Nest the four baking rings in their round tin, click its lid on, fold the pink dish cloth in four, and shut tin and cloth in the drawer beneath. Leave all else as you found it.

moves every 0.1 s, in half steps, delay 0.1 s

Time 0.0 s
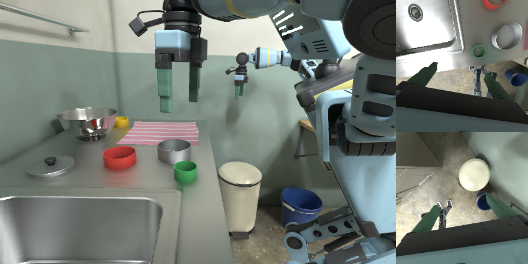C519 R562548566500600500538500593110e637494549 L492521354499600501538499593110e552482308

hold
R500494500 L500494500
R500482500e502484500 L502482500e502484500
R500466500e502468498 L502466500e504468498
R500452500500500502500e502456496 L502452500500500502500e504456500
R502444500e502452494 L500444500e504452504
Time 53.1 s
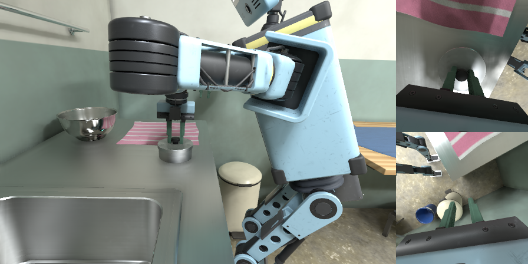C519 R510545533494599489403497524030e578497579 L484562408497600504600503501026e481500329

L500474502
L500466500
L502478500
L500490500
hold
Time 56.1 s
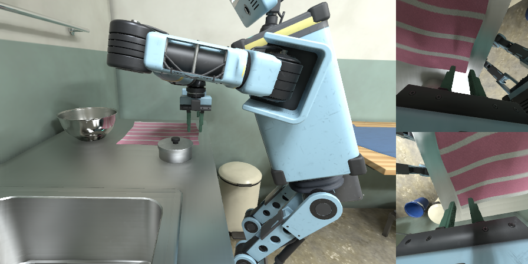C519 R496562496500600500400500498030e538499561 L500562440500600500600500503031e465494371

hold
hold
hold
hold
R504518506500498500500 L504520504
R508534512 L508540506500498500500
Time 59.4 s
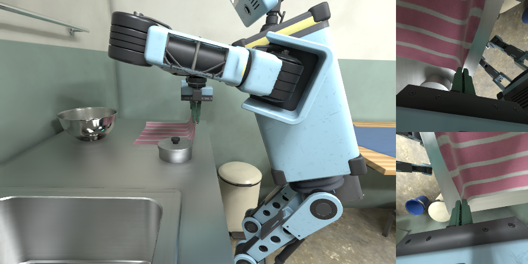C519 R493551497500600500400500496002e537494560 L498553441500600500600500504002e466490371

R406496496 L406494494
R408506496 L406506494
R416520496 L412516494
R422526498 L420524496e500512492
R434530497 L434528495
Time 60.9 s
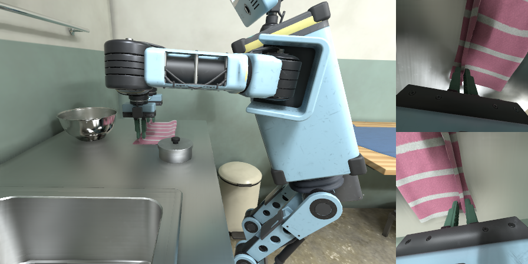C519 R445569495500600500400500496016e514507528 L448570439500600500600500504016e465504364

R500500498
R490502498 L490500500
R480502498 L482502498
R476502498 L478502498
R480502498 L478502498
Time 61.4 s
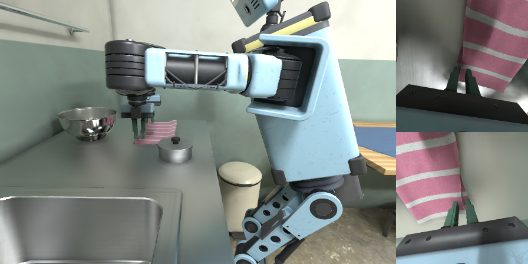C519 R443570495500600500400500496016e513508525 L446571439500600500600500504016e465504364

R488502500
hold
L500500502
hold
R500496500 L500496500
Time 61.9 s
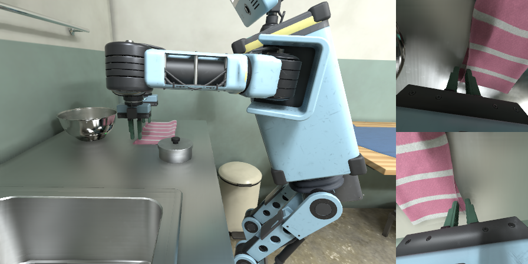C519 R440570495500600500400500496016e512509521 L444571439500600500600500504016e465504365

R502476500 L500476502
R504456504500502500529 L500456506500498500518e500472504
R512456512498508502500 L504458518500490500500
R522472520496514504500 L507472530500478500500
R533484529494522508500e530482575 L507484542500470500500
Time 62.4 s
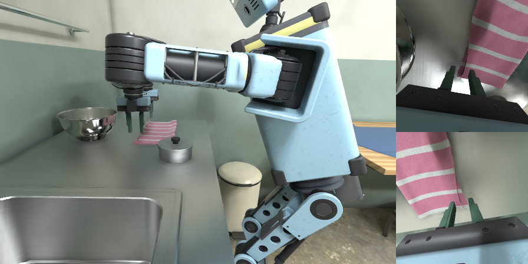C519 R441563496500600500400500498037e513505524 L444564440500600500600500508034e465500366

R543494537492530508500e542484587 L509496548500466500500
R549496541490534510500e550488591 L511500552500464500500
R549496541490534510500 L511500552500464502500
R549496541492532510500 L511500552500464502500
R549496543492532510500 L511500552500464500500
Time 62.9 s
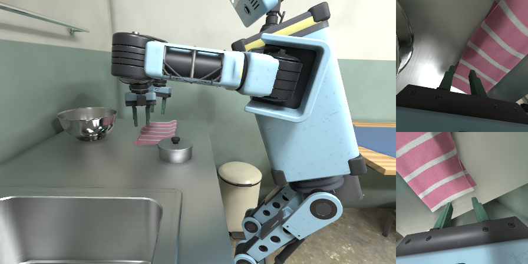C519 R453560506490599494404491526045e525501547 L447562453500600500592500538034e464499378

R551496543490534508500 L509500552500464500500
R551496543490534508500 L509498552500462500500
R549496543492534510500e565496555 L511500552500462500500
R549494543492534510500e571494553 L511500552500464500500
R551494545492532508500e569500547 L511500552500464500500
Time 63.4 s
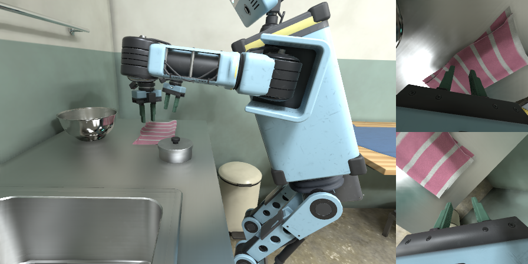C519 R466559517477597492418485555045e542501565 L450562467500600500573500568034e465499392

R551498545492532508500e571502543 L511500552500464502500
R549498545490534510500 L509500552500464502500
R549494545490534510500 L509498554500464500500
R549496545492532510500 L511500552500464500500e517498554
R549494545492532510500 L511500552500464502500e521494552
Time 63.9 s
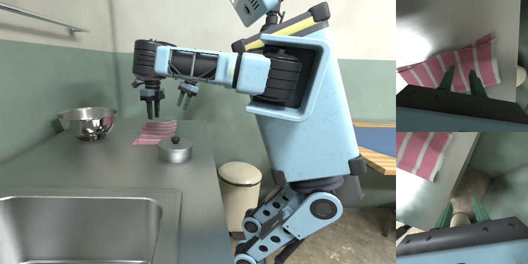C519 R480558529466594493441484579045e563502576 L453562482500600499546500589034e468500406

R551494545492534508500 L509498552502464502500
R551496545492534508500 L511498552502464500500
R551498545492534510500 L511502552500464500500
R551496547492532510500 L509500550500466500500
R551496547492532510500 L507498542500472500500
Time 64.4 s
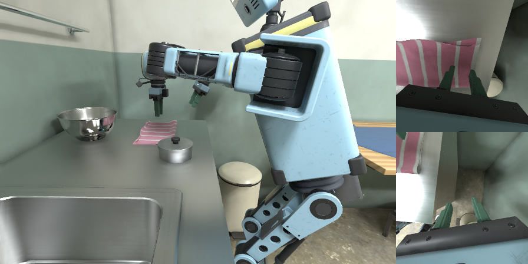C519 R494557541455589499471486595045e585504581 L456562496500600500513500599034e475500421

R551494545492534510500 L507500530500478502500
R549494545492534510500 L504500516500488502500
R547496543492532508500
R541498537492526506500 L498500500
R531498527494518506500
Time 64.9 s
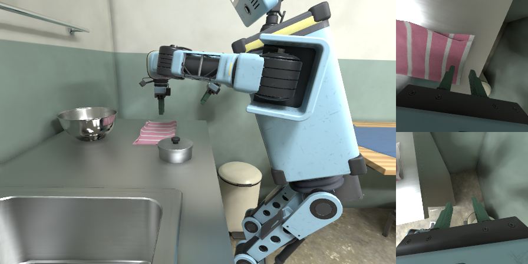C519 R508555554448585508503493600045e607507580 L457561503500600500496500600034e479502429

R516498516498510504500
hold
hold
hold
hold
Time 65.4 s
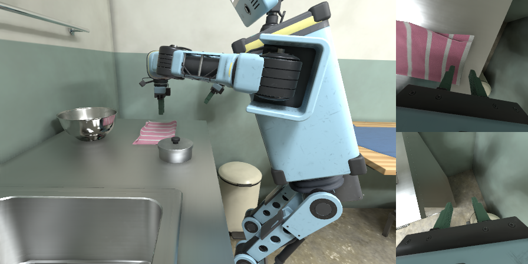C519 R512555557446584510512495599045e614507578 L457561503500600500496500600034e479502429

L500522498
L498542496
L498546496
L498536498
L500532500
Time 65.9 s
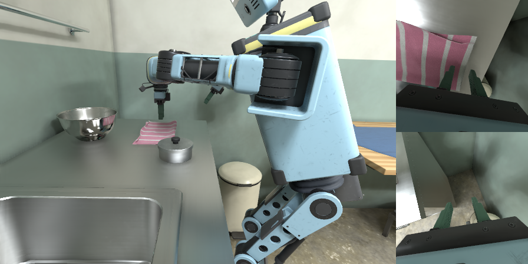C519 R512555557446584510512495599045e614507578 L457568502500600500496500600034e479505429

L500528500e502508504
L500518500
hold
L500508500
L500508500500500500466
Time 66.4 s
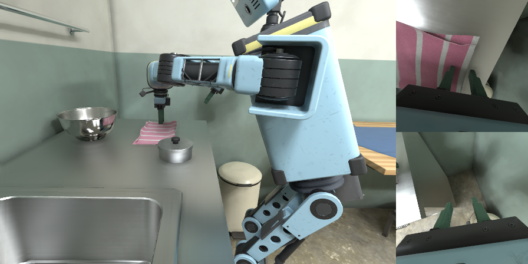C519 R512555557446584510512495599045e614507578 L457573502499600500496500600034e479507429

hold
hold
hold
hold
hold
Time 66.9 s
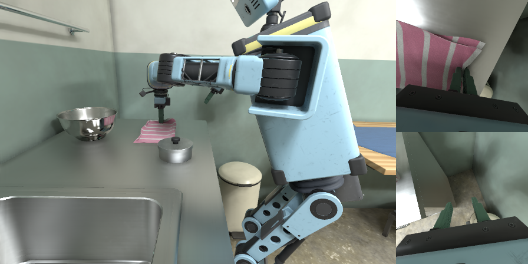C519 R512555557446584510512495599045e614507578 L457573502499600500496500600007e479507429

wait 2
L500502500
L500496500
L500496500
hold
L500498500
hold
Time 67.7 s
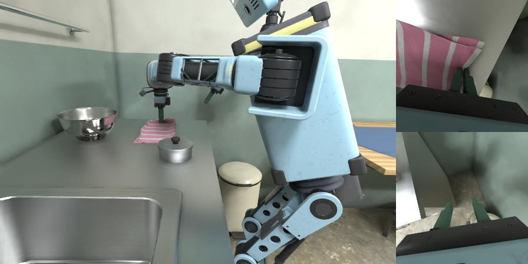C519 R512555557446584510512495599045e614507578 L457572502499600500496500600007e479507429

hold
L500486496
L502472492
L502466486
L502466480
L501462470
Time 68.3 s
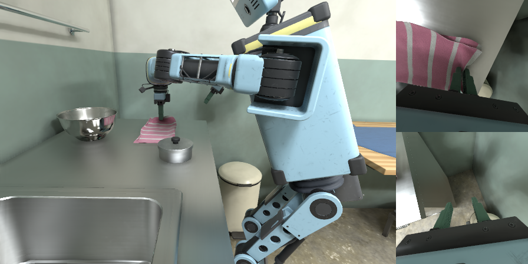C519 R512555557446584510512495599045e614507578 L457567501499600500496500600006e477504426

L503458464
L503462464
L503468470
L502484482
L500494494
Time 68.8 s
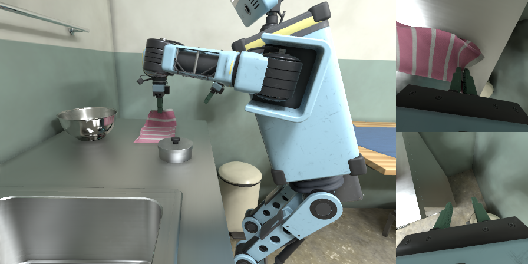C519 R512555557446584510512495599045e614507578 L457557492499600500496500600006e472497416

Le500496500
hold
hold
hold
hold
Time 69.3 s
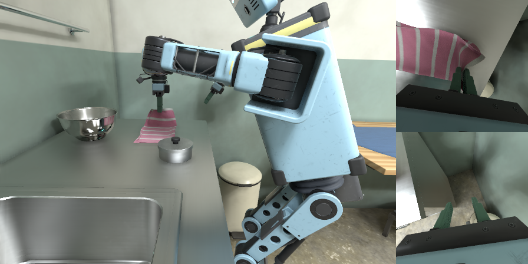C519 R512555557446584510512495599045e614508578 L457557491500600500496500600006e472496415

hold
L502488482
L503476460
L505470442e483470436
L507472430502500498500
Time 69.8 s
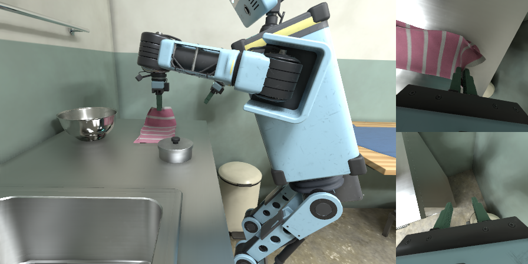C519 R512555557446584510512495599045e614508578 L458553485499600500496500600006e470495411

L506480422510500500500
L506490418518500500500
L506500418522500500500
L506508418522500500500
L506518426518500502500e506514388
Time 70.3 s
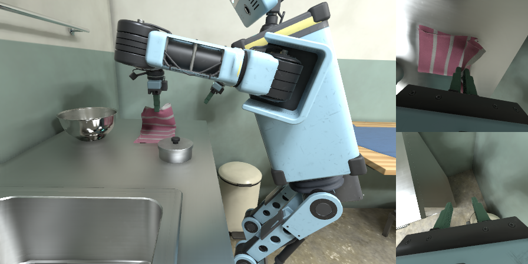C519 R512555557446584510512495599045e614507578 L459550464499599514496486599006e465492382

L507526436516500502500
L505530448516500500500
L503534454514500500500
L501534458514500500500
L503538462514500500500
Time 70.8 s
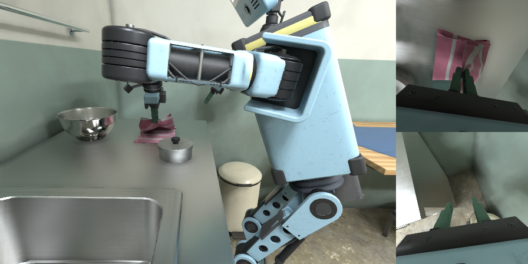C519 R512555557446584510512495599045e614507578 L461557448499596529496471596006e467498357

L503540464514500500500
L503542466512500502500
L501538468512500502500
L501532474510500500500
L502520484506500500500
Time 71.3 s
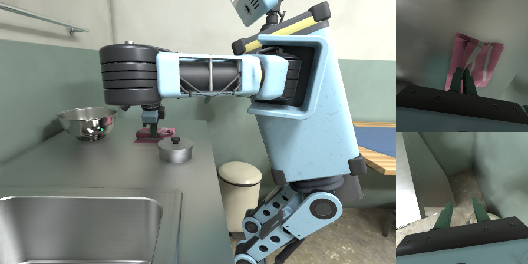C519 R512555557446584510512495599045e614507578 L461568439498591541497459591006e473506341

hold
hold
hold
hold
L500500500508500500500
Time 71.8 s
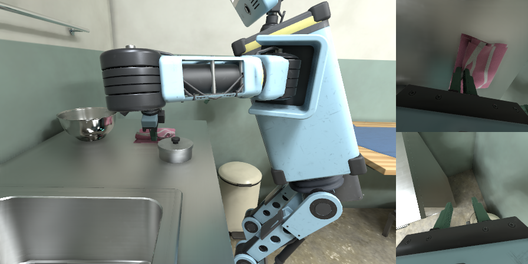C519 R512555557446584510512495599045e614507578 L461569437498591542497458591006e475508339

L500500498516500502500
L500500496524500502500
L500498496530500501500
L500498498528500501500
L500498498520500502500
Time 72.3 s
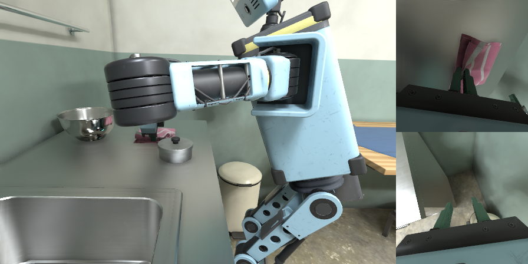C519 R512555557446584510512495599045e614507578 L461569437497581559497441581006e479511331

L500498500510500500500
L500500500
hold
hold
L500500500500500500511
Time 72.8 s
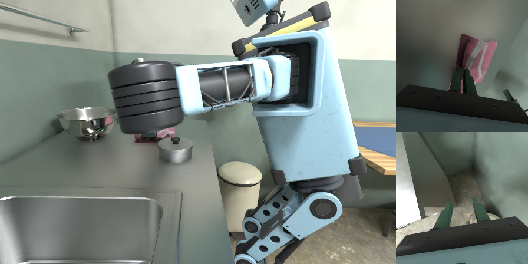C519 R512555557446584510512495599045e614507578 L461569437497577564497436577006e482513328

hold
hold
hold
hold
hold
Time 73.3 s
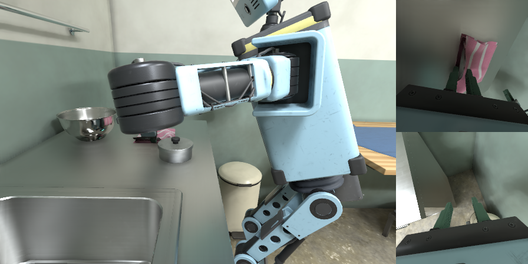C519 R512555557446584510512495599045e614507578 L461569437497577564497436577017e482513328

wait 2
L502504492492500500500e496490504
L502506484484500500500e494486504
L502508476478500498500e492486508
L503508470472500497500
L502492476468500499500
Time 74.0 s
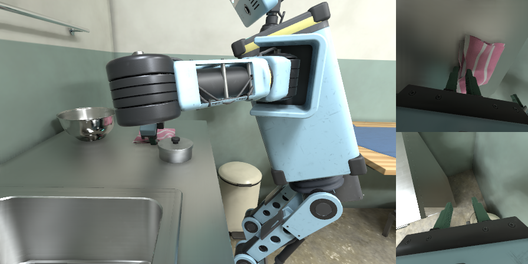C519 R512555557446584510512495599045e614507578 L461570433498584554497446584017e481511329

L500474488468500499522
L500454504470500499500
L498440520472500499500
L497436540472500499500
L495440552472500499500e458446599
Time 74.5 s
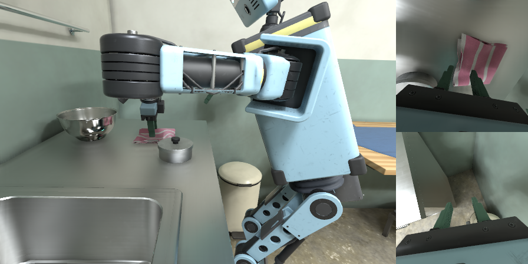C519 R512555557446584511512495599045e614507578 L461560433499596528496472596039e474503339

L497450548478500498500
L499464536484500498500
L500482518
L498494504498500500500
hold
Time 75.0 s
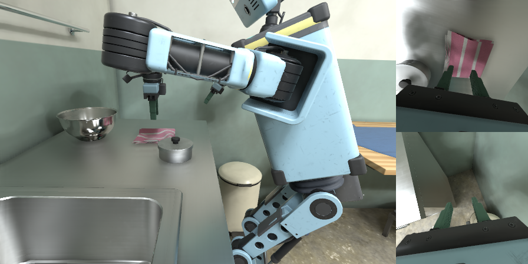C519 R512555557446584510512495599045e614508578 L461550442500599513496487599039e468493358

L500500500
hold
B494503492
B484509479
B474516464
B465523452
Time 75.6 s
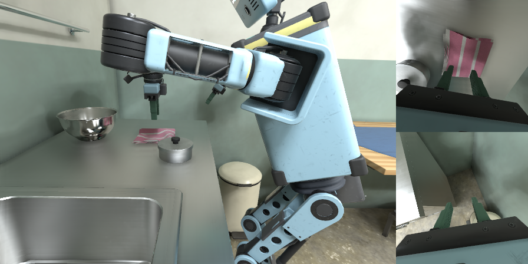C519 R517556558447584512514495599045e620508575 L462550444500599513499487599039e468493359

B456528441
B451532433
B449534429
B449534429
B450533430
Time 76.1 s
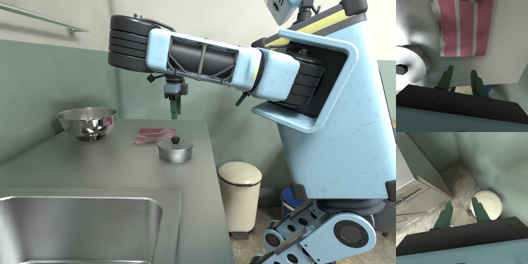C519 R563555544451584524536495593045e666508539 L484550446503599513521487597039e469493363

B454530436
B461526445
B470520457
B479513470
B489506485
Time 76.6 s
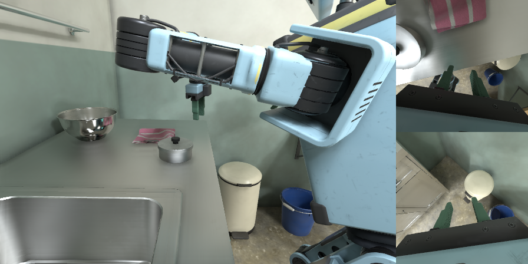C519 R603555522457583534556495583045e702508494 L504550444505599512542487590039e471493366

hold
hold
hold
hold
hold
